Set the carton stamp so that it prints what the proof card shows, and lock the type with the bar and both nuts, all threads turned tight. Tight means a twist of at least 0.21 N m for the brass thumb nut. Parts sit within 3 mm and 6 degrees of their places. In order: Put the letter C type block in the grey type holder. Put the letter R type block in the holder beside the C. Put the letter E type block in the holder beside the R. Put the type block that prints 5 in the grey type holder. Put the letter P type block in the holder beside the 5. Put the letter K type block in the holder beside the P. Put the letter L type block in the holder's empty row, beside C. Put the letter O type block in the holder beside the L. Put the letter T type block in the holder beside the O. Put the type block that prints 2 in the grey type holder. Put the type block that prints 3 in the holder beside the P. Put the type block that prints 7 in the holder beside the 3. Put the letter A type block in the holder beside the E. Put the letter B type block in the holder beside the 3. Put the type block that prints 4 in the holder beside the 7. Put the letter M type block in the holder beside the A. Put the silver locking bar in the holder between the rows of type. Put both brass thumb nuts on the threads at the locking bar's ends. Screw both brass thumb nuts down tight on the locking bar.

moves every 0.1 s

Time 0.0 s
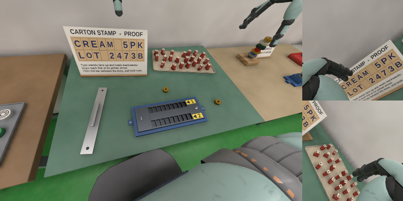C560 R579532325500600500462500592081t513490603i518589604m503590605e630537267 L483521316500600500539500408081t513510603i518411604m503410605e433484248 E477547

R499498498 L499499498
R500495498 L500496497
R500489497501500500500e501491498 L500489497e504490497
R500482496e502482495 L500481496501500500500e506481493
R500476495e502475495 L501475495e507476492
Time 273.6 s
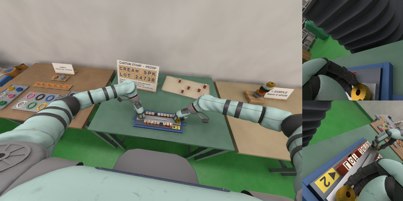C555 R543649316498600495400498509018t511524604i520555606m505554605e615575274 L482650325501600500442501582017t514477605i519445606m505450604e415588303 E508552

L498499500500506500500
Lt502479492m500507497
hold
R500501499 L498499499501498500500
L498499499501490500500t501480493
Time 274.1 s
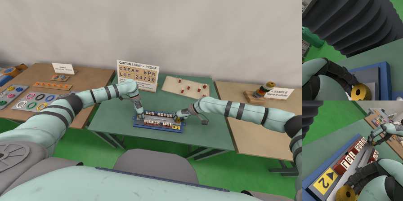C555 R543649316497600496401498513018t511524604i520555606m505554605e616575273 L482650325501600499447501585017t514477604i519444606m505449604e416588304 E508552

L498499500500481501500
L498499500500470501500
Rt506523492i497484494 L498499500501459500500
L498499500501451500500
L498499500500447500500
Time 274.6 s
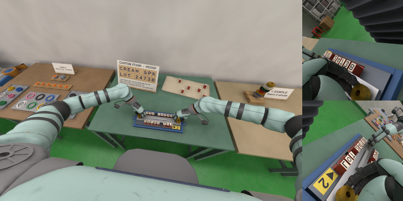C555 R543649316497600496401498513018t511524604i520555606m505553604e616575274 L482650325499600500408499538017t512477604i519445606m505449605e404590296 E508552

L498499500500446499500e474507473
L499498499501446499500
L499498498501446499500e491524469
L500498498501445499500
Rt506523492m501494498 L500498499501444499500
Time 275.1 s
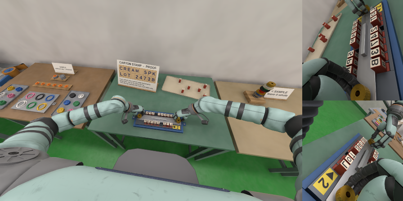C555 R543649316497600496401498513018t512524605i520555606m505553604e617575274 L481649325499600499412499452017t511477604i519445605m505449604e397599280 E508552

L500497499502446499500
L500497499502454499500
L500496499501464499500
L500493499501479499500t505478493m500506498
L501490500
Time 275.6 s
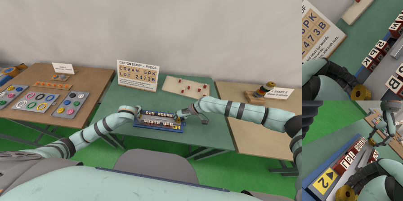C555 R543649316497600496401498513018t512524605i520555606m505554605e616575274 L481648325499600499476499403017t511478604i519446605m505450604e410616267 E508552

L501488500
L500488499
hold
hold
hold
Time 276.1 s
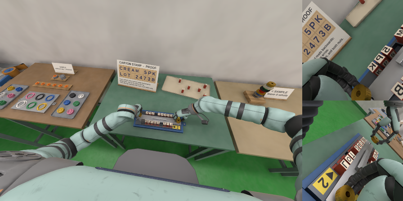C555 R543649316497600496401498513018t512523605i520555606m505553605e616574274 L481645325500600500477500403017t512478604i519446605m505450605e411617267 E508552

L499503499
L498507499
L498507499
L499505499
L500503499
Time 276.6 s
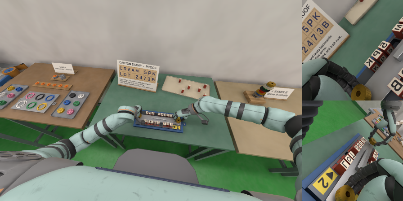C555 R543649316497600496401498513018t512523605i520555606m505553605e616574274 L481648325500600500478500403017t512478604i519446605m505450605e411617266 E508552

L500502499500501500500
L500501499500508500500
L500499500500518500500
L501499500500530500500
L501499500500540500500
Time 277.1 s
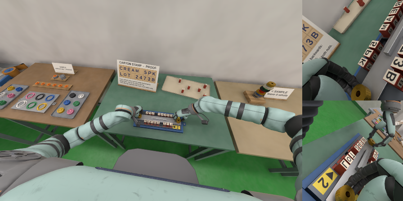C555 R543649316497600496401498513018t512523605i520555606m505553605e616575274 L481649325499600500453500412017t512478605i519446605m505450605e403610271 E508552

L501499500499547500500
L501499499499552500500
L501499499499553499500
L500499500499553499500t502478493m500505498e506469533
L500499500500553500500
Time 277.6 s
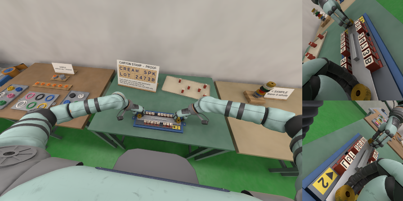C555 R543649316497600496401498513018t513524605i520555606m506554605e616575273 L481649325500600500401500488017t513477605i519445606m505450605e396589289 E508552

L500499499500553500500
L501499499500554500500
Rt504523492 L501499499499553500500
L500499499499546500500
L500499499500536500500
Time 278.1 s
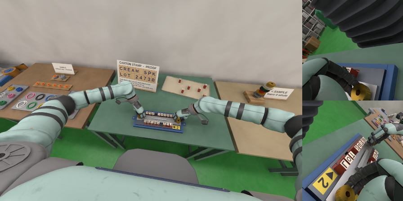C555 R543649316497600496401498513018t513524605i520555606m506554605e616575274 L482650325501600499432501574017t513476604i519444606m505449605e412586303 E508552

L499499499501520501500t501481494i499519493m500507497
L499499500500507501500
hold
L498499500
L498499500501499501500
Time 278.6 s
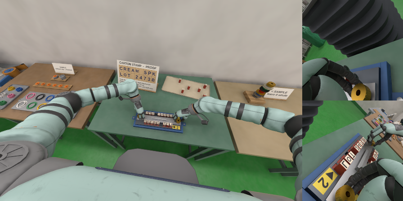C555 R543649317497600496401498514018t512524605i520555606m505554605e616575274 L482650325501600499446501584017t511476604i523445606m505449605e416586305 E508552

L498499500501492501500
L498499501500482500500
L497498501500470500500t505481494i495517493
L497498501500460501500
L497499500500453501500
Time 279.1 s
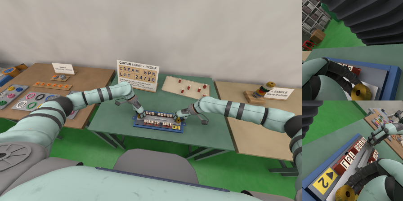C555 R543649316497600496401497514018t512524605i520555606m505554605e616575273 L482650325500600500416500554016t510476604i522445605m505449605e407587300 E508552

L497498500501449500500
L497498499501446500500
L497498498500446500500e480510474
L498498498500447499500t506481494i496518493
L499498497501446499500
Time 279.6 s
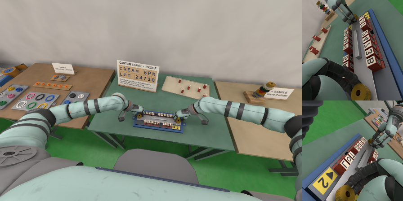C555 R543649316497600496401498513018t512524605i520555606m506554605e616575273 L481650325499600499408499460016t511476604i522446605m505449605e395591286 E508552

L499498497501445499500
L499497498501446499500
L500497498501454500500t507480493
L500496498501464500500
L500493499501479500500
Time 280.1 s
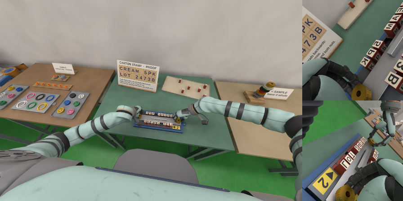C555 R543649316497600496401498514018t512524605i520555606m506554605e616575273 L481650325500600500472500404016t511477605i522447605m505450605e406612271 E508552

L501489499
L501486499t508479493i495517493m500506497
L500486499
L500490499
Rt503523492m500495499
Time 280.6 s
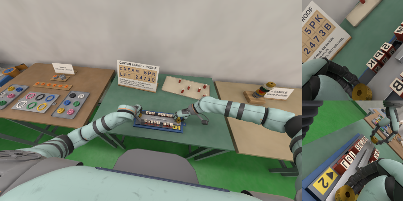C555 R543649316497600496401497513018t512523605i520555606m506554605e616575273 L481645325500600500478500403017t515478605i521446605m505451604e408614270 E508552

Lt503478493m500503499
hold
hold
hold
L499504500t501478493
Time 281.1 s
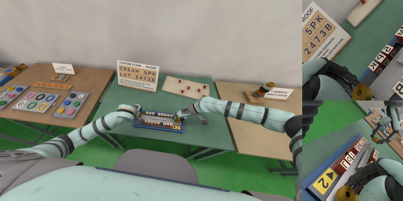C555 R543649317497600496401498514018t512523605i519555606m506554605e616575274 L481645325500600500478500402017t515478605i520446605m505451604e409614270 E508552

L498509500
L498508499
L499505499
L500503499
L500503499500501500500
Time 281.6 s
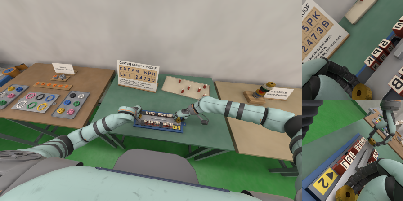C555 R543649317497600496401498514018t512523605i519555606m506554605e616575274 L480649325500600500478500402017t513478605i520446605m505451605e408614269 E508552

L500501500500508500500
L500499500500518500500
L500500501500530500500
L501500501500540500500
L501500500500548500500
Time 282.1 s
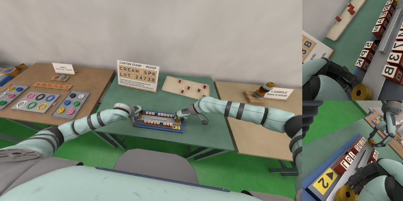C555 R543649317497600496401498514018t512523605i519555606m506554605e616575274 L481650326500600500439500421017t513478605i520446605m505451605e399603277 E508552

L501500500499552500500
L501500500499553500500
L501500501499553500500e509469534
L501500501500553500500
L501500500500554499500
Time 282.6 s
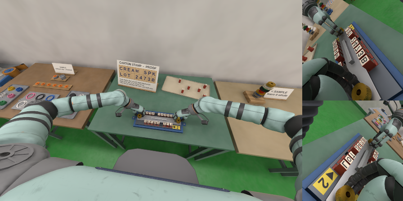C555 R543649317497600496401498514018t512523605i519555606m505554605e616575274 L482650326499600501400499507017t514477605i520445605m505451605e398584295 E508552

L501500499499554499500
L501500499499553500500t500480493
L501500499500546500500
L501499499500536500500
L500499500500520501500
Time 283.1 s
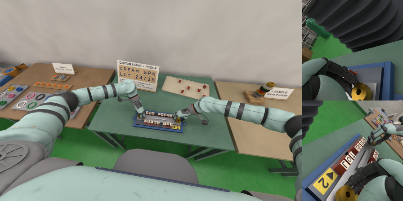C555 R543649317497600496401498514018t512523605i519555606m505554605e616575274 L483650325501600500441501581017t514477605i520445605m505450605e415584306 E508552

L500499500500507501500
hold
hold
R499501498500491500500
R499501498500481500500
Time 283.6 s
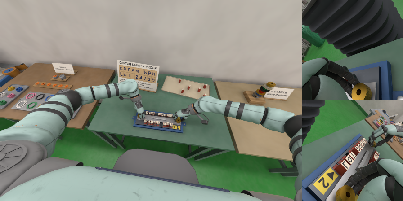C555 R543649316497600496400498508018t512523605i519555606m505554605e616575274 L483650325500600500446501584017t513477605i520445605m505450605e417584307 E508552

R499501499500470500500
R499501498500460500500
R498500498500452500500e468503528
R498500498499448500500t506522492m499493498
R498500498499447500500
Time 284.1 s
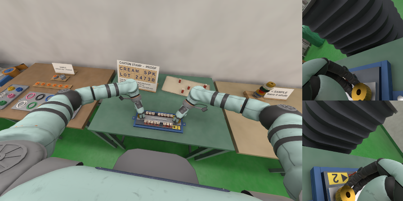C555 R543649316501600495422497437018t512523605i519555606m505553605e602577285 L483650325500600500446501584017t513477605i521445605m505450605e417584306 E508552

R499500497500446499500
R499500497501446499500t504523492m500496498 Lt500481494
R500499497500446500500
R500499497500445500500e468495515
R501499497500447499500t501523492m501497499
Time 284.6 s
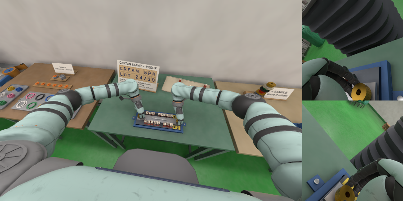C555 R543649316504600498502498400018t514523605i519555606m504552604e584576295 L483650325500600500446501584017t513477605i521445605m505450605e417584306 E508552

R501499497500455499500
R501498498500465500500
R501495498499480500500
R500491499499493500500
R500489499
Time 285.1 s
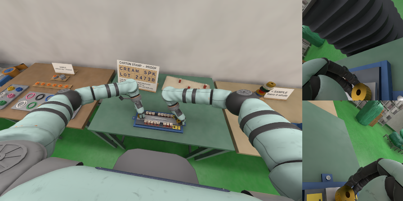C555 R543647315505600501560498420018t512523604i519555606m505553605e579574297 L483650325500600500446501584017t513477605i521445605m505450605e417584306 E508552

R500490499m500495498
R501493499
hold
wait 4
R500499500
hold
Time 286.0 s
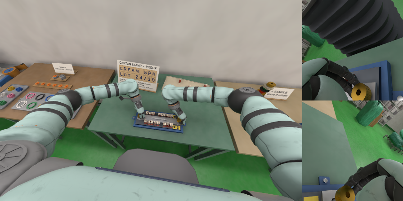C555 R543645315505600501560498420018t512523604i519555606m505553605e580572298 L483650325500600500446501584017t513477605i521445605m505450605e417584306 E508552

R500498500
hold
hold
R501504499
R501509498
R501508498
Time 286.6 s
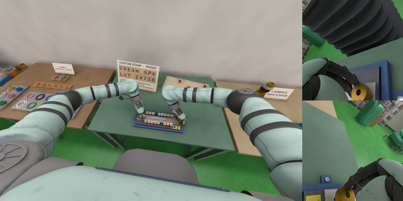C555 R543647315505600501560497420018t512523604i519555606m505553605e580574298 L483650325500600500446501584017t513477605i521445605m505450605e417584306 E508552

R500505499
R500503500
R500503499501501500500
R501501499501508500500i499484494m500492496
R501500499500518500500
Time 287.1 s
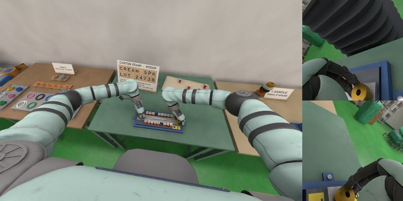C555 R543649315505600501556498417018t511523604i520555605m505553605e580575297 L483650325501600500446501584017t513477605i521445605m505450605e417584307 E508552

R501501500500530500500
R501501500500540500500
R501500500500548500500
R501500500500552500500t507522493i496486495
R501501500499554500500
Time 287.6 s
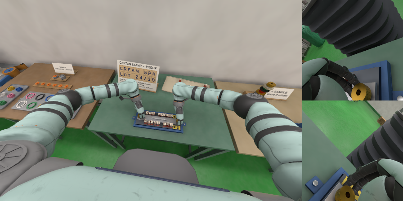C555 R543649316505600498493498400017t509523604i522553605m506553604e588576294 L483650325501600500446501584017t512477605i521445605m505450605e417584306 E508552

R502501500499554500500t508523493
R502500500500554500500
R502501500500554500500e539501473
R503501499500554501500
R503501499500553501500
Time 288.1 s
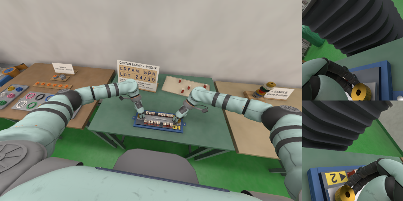C555 R543649316500600495408498462018t511523605i520554605m506553604e608577281 L483650325501600500446501584017t512477605i521445605m505450605e417584307 E508552

R503501499500545500500
R502500498500535501500
R501500498500520501500e510494492
hold
hold
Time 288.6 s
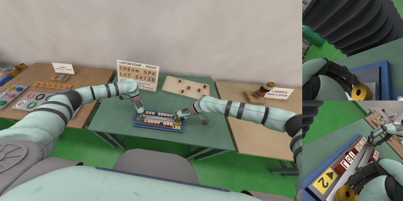C555 R543649316497600496401498513018t512524605i520555605m506553604e616574274 L483649325500600500446501584017t512477605i521445605m505450605e417584307 E508552

hold
R501501498t504512497i499492497m499496498 L499500500t500490497i498509497m500502499
R502501498t500499500i500499500m500499500 L499500501t500501500i500501500m500501500
R504501498i500501500m500501500 L498499502i500499500m500499500
R505501498t500498500i500501500m501501500 L497499502t500502500i500499500m500499500
R505500498t500497500i499501500m500501500 L496500503t500502500i500499500m500498500
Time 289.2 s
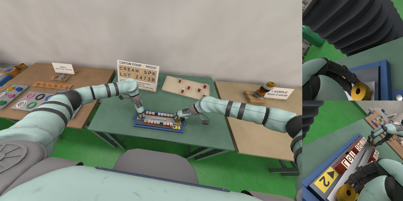C555 R544649316497600496401497513023t511523605i521559606m506557605e617574273 L483649326501600500446501584022t512478605i521441606m505447606e417583307 E508552

R505500497t500496500i499500499m500501499 L496500503t500503500i499500499m500499499
R505500497t501492500i499505499m500506500 L496500503t500508500i499495499m500491499
R506500498t501488500i499510499m500512500 L496500503t500512500i499490499m500484498
R505500498t501485500i499515499m500518499 L496499503t500515500i499484499m501479498
R504499498t501483500i499519498m500523498 L497498502t500517500i498480498m501478498
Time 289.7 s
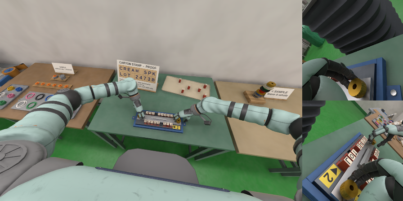C555 R546649316497600495401497513050t512510605i520572605m505572605e618574271 L481650328500600500446501584049t512490605i520427605m505429604e417583306 E508552

R504498498t501482499i500518499m500518499 L497498501t500517500i499483499m501484500
R504498498t500485498i500508500m500511500 L497498501t500515498i500492500m500488501
R503499498m500503501 L497499502i501498500m500494501
R503499498i500501500 L497499502i501500500
R504498498 L497498502i500499500
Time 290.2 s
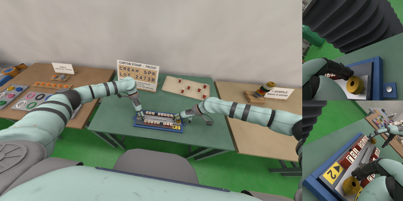C555 R549649315497600495401498513081t512490603i519588605m506590605e619574270 L479649329500600500446501584081t512509603i520412604m506410605e416583307 E508552

R505498500 L496498502
R507499506 L489498500
R510499512i500499500 L482499498
R513498511 L481499501
R516499506i500497501 L484499507
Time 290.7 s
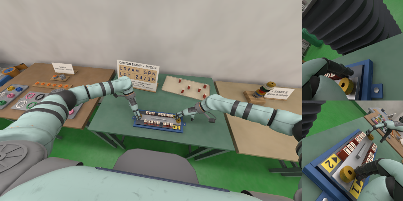C555 R554649319497600495401497513081t512490603i520592603m506590605e619574270 L473649330500600500446501584081t512510603i520412605m506408604e412582305 E508552

R516500498i500496502 L490498512
R514499491 L498498514m499504501
R510499484i502493503 L507498515m498506502
R505500479i503494502 L514498515m496507502
R499501477 L520498512m492508502
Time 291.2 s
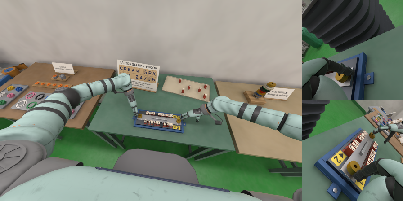C555 R560649315497600496401498515081t512490603i515584606m505589605e624573264 L472649337500600499448501586081t512510603i522414605m514409605e418582307 E508552

R493500479i505502499 L525498506m490505501
R488501482i503503499m502504499 L521499498m494499500
R484501487i501503499m503509499e496499507 L516498492i499495498m498497499
R481501495i500503499m503513499 L508499487i500493497m501496499
R480501505m504516498 L499499485i500497499
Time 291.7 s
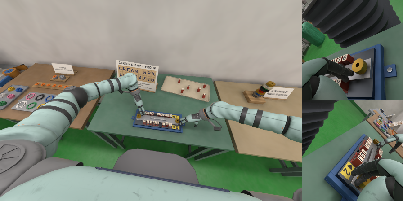C555 R554649309496600496401496514081t512490603i520588604m506579606e623572264 L480649337500600500447500585081t512510603i520413605m504412605e421583309 E508552

R485500515m502518498 L492500485m501498500
R493499521m500512497 L487500487
R501499520m499503499 L483500489i503500500
R506499516i499499501m498495501 L481499492
R511498511m498493501 L482499498i502503501
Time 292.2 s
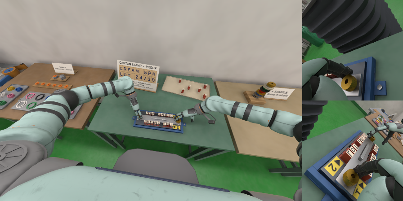C555 R553650318497600495401497513081t512490603i522594602m507595604e619574269 L475650330500600500446500584081t512510603i520411604m504407604e414583305 E508552

R514498506m499494501 L485499505m502504501
R515500498i499492503 L491499511m502506501
R514500491i500491503 L497498515i500497499m501508501
R510500484 L506498516m498509502
R505500479i502494502 L513498515m497509502
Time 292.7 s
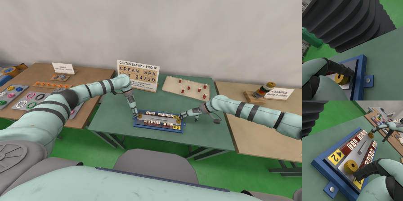C555 R559649317497600496401497514081t512490603i515587604m506590605e623573266 L471650336500600499447501585081t512510603i521413605m513408604e416582306 E508552

R499501477 L519498511i499498499m491507502
R494500479i503501500m500501500 L523499506m492502501
R488501482i502504499 L521499499i498497499m495498500
R484501488m503508500 L516499493i498493498m499496500
R481501497i501504499m503512499 L508499487i498490496m501495499e498499500
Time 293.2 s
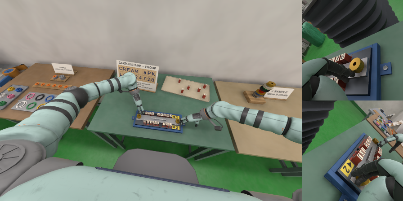C555 R556649309496600496401497514081t512490603i520587605m504580606e623572262 L478650339500600499447501585081t512510603i520416606m504415606e422583309 E508552

R481501505m502515498 L499499485i500496498
R486499514m500515498e489502516 L492499486i500499500
R493498518m499510498e490500515 L489499487i501499500
R498499511m498502499 L491500491
R499499502m498495500 Li503502501
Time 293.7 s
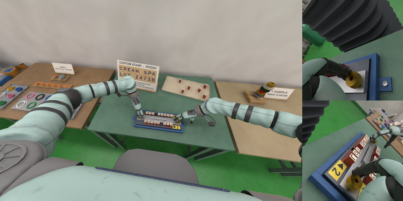C555 R551650314497600495401497513081t512490603i521590604m507597604e620574268 L478650331500600500446500584081t512510603i519408603m505410605e417582307 E508552

Rm499494501 L499498498
Ri499499500m499495501 Li502503501
Li501502501
Ri499498500 Li500501500
hold
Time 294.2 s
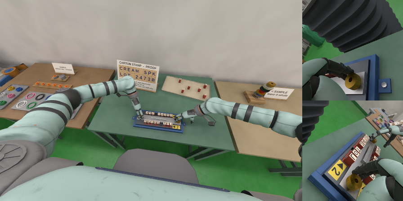C555 R551650315497600495401498513081t512490603i520589604m505590605e620574269 L478650331500600500446500584081t512510603i521411604m505410605e417582307 E508552

Ri499499501 Li499501500
Ri499497501
Ri500498501 Li499500500
Li499500500
Li499500500
hold
Li499501500
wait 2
Ri499498500 Li499502500
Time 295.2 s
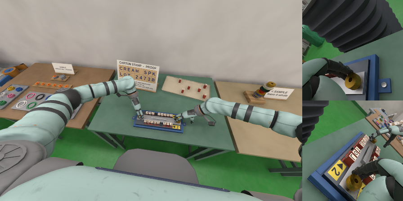C555 R551650315497600495401498513081t512490603i520589604m505590605e620574269 L478650331500600500446500584081t512510603i520411604m505410605e417582307 E508552

Li499503501
Ri499498500 Li499504501
Ri500496501 Li499506502
Ri500494502 Li499507502
Ri499492502 Li499508502
Ri499491502 Li499509502
Ri499491502 Li500509502
Ri499490502 Li500510502
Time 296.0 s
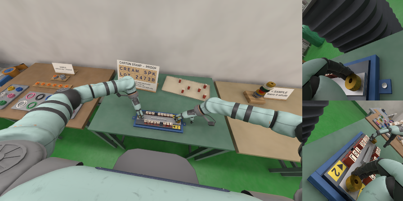C555 R551650315497600495401498513081t512490603i520586605m505590605e620574269 L478650331500600500446501584081t512510603i520415605m505410605e417583307 E508552

Ri499489503 Li500510502
Ri499488503 Li499511502
hold
Ri499490502
hold
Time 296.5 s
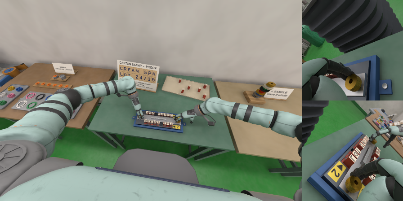C555 R551649315497600495401497513081t512490603i520584606m505590605e620574270 L478650331500600500446501584081t512510603i520416605m505410605e417583307 E508552

hold
hold
Ri498490501
hold
Ri498490502
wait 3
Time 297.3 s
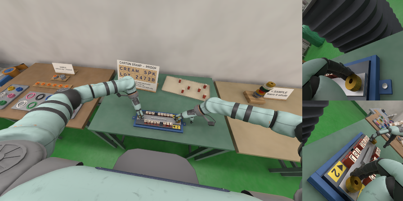C555 R551649315497600495401497513081t512490603i520584606m505590605e620574270 L478650331500600499446501584081t512510603i520416605m505410605e417583308 E508552

Ri497490501
hold
hold
Ri497489502
hold
hold
hold
Ri498490502
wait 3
Ri498490501
Li500510502
hold
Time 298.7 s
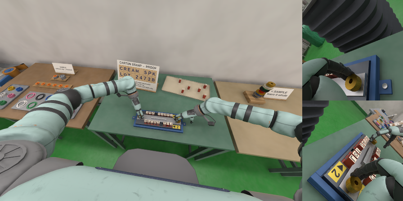C555 R551649315497600495401497513081t512490603i520583605m505590605e620574270 L478650331500600499446501584081t512510603i520416605m505410605e417583308 E508552

hold
hold
Li499510502
hold
hold
hold
hold
hold
hold
hold
Li499510502
hold
hold
hold
hold
hold
hold
hold
hold
Li498510501
hold
Li498510502
Li499510502
hold
hold
hold
hold
hold
hold
hold
hold
hold
hold
Li500511502
hold
hold
hold
hold
Li499510502
hold
hold
hold
hold
hold
hold
hold
Li498510501
hold
hold
Li499510502
hold
hold
hold
Li499511502
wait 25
Li500510502
hold
hold
hold
hold
hold
hold
Li498510501
hold
Li498510502
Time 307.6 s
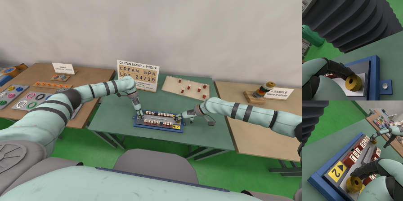C555 R551650315497600495401497513081t512490603i520584605m505590605e620574270 L478650331500600499446501584081t512510603i520417606m505410605e417583308 E508552

Li499512502
hold
Li499511502
Li499509501
hold
Li499511502
R505499507 L493499500
R509499515 L485499498
R513499517 L482499500
R516499512 L484499505
